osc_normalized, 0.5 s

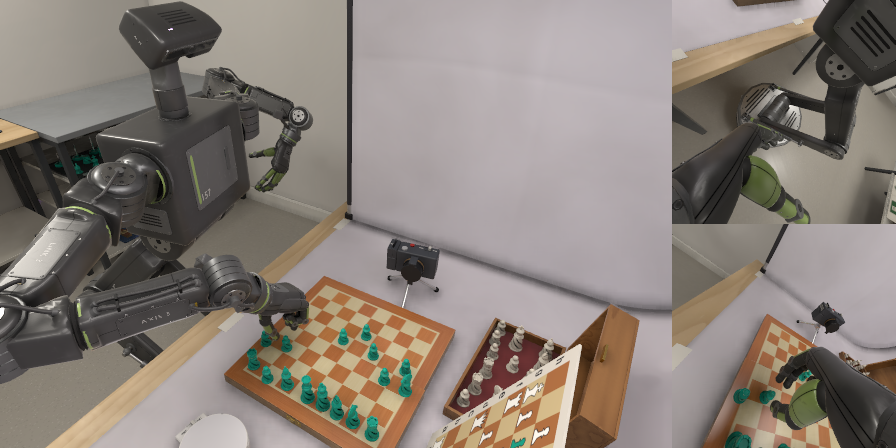R 355 -213 834, 1 0 -100, 39 92 1, 24, tips 15 27 124, 24 67 125, 7 66 126, -10 41 65, -21 39 60. L -16 346 856, -85 -20 -48, -49 63 60, 96, tips 15 12 123, 21 -106 124, 4 -106 125, -13 -107 122, -28 -104 102. Base. Camera 659 -722 1453, -30 78 -55, 94 34 -1

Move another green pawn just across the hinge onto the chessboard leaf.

[0.001, 0.007, -0.196, -0.010, 0.006, 0.000, 0.48, 0.000, 0.000, 0.000, 0.000, 0.000, 0.000, 0.000, 0.000, 0.000, 0.000, 0.000, 0.000, 0.000, 0.000, 0.000, 0.000, 0.000, 0.000, 0.000, 0.000, 0.000, -1.00, 0.000, 0.000, 0.000, 0.000, 0.000, 0.000, 0.000, 0.000, 0.000, 0.000, 0.000, 0.000, 0.000, 0.000, 0.000, 0.000, 0.000, 0.000]
